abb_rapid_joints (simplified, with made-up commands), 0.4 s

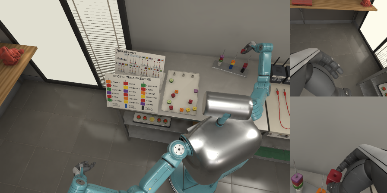R joints 41 57 17 71 44 -81 32, 513 -653 252, 36 29 -89, 62 -78 -1, 13, tips 15 26 124, 15 63 126, 6 45 63. L joints 110 115 -68 70 102 -96 36, 218 684 340, 37 -64 -67, -52 -74 42, 36, tips 15 -21 125, 21 -72 126, 4 -72 125. Torso joints 353. Base. Camera -176 470 1433, 49 -19 -85, -45 -89 -6
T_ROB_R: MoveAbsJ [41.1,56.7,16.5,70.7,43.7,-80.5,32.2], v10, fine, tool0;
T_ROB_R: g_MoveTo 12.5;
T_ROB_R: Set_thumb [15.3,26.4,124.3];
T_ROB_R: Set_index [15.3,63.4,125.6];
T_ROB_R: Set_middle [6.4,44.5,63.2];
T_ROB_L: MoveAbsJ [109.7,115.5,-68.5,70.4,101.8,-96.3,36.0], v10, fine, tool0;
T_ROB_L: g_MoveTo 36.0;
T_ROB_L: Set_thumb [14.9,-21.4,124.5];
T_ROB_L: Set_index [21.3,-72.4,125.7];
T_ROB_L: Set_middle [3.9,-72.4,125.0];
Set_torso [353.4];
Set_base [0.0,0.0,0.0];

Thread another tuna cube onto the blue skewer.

T_ROB_R: MoveAbsJ [46.2,55.2,11.6,67.7,41.1,-79.1,32.9], v60, fine, tool0;
T_ROB_R: g_MoveTo 0.0;
T_ROB_R: Set_thumb [16.9,39.5,121.5];
T_ROB_R: Set_index [17.2,50.5,121.6];
T_ROB_R: Set_middle [6.3,44.6,63.2];
T_ROB_L: MoveAbsJ [109.7,115.4,-68.5,70.3,101.8,-96.2,36.0], v10, fine, tool0;
T_ROB_L: Set_thumb [14.9,-21.5,124.5];
T_ROB_L: Set_index [21.2,-72.6,125.7];
T_ROB_L: Set_middle [4.6,-72.9,125.4];
